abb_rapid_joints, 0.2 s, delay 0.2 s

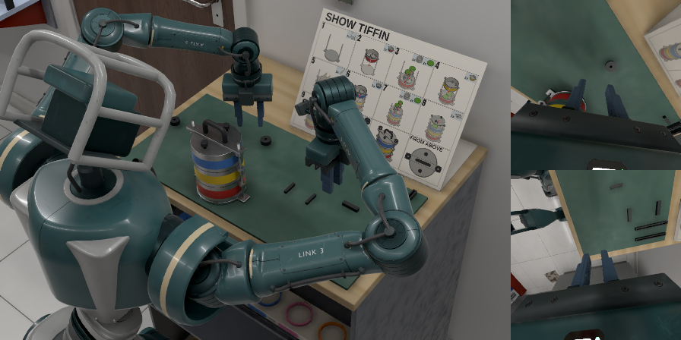R joints 119 56 -95 112 -67 102 -33, 390 -240 198, 0 0 -100, 100 -1 0, 20. L joints 119 15 -125 75 -55 74 81, 534 91 102, 0 0 -100, 57 -82 0, 37. Torso joints 360. Base. Camera -457 -809 1177, 55 49 -68, 63 -77 -6
T_ROB_R: MoveAbsJ [119.5,56.1,-95.0,111.6,-67.5,101.9,-32.6], vmax, fine, tool0;
T_ROB_R: g_MoveTo 20.1;
T_ROB_L: MoveAbsJ [118.7,14.5,-125.3,75.0,-54.9,74.3,81.2], vmax, fine, tool0;
T_ROB_L: g_MoveTo 37.2;
Set_torso [360.1];
Set_base [0.0,0.0,0.0];

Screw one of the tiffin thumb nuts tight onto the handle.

T_ROB_L: MoveAbsJ [111.3,9.1,-126.2,63.2,-55.4,72.8,81.6], vmax, fine, tool0;
Set_base [0.0,0.1,0.0];
